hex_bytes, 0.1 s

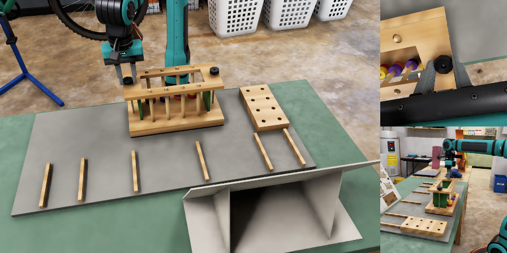R -198 568 793, -1 100 0, -98 -1 -21, 29. Camera 749, -1 70 72, 100 1 0

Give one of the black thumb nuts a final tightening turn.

800800800800800800FFF
